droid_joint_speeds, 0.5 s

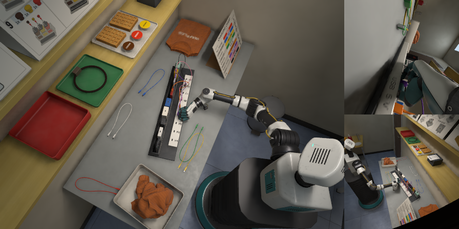R joints 7 54 73 130 -55 -159, 515 -442 50, 93 5 -36, -2 100 8, 4, tips 16 33 106, 19 60 109, 6 45 62, -10 43 56, -22 42 51. Torso joints 355. Base. Camera 495 220 1352, 4 -45 -89, -99 -12 2

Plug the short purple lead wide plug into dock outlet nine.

[0.00, 0.01, 0.00, 0.00, 0.00, 0.01, 1.00, -0.006, -0.019, 0.008, -0.002, 0.019, 0.012, 0.000, 0.000, 0.000, 0.000, 0.000, 0.000, 0.000, 0.000, 0.000, 0.000, 0.000, 0.000, 0.000]
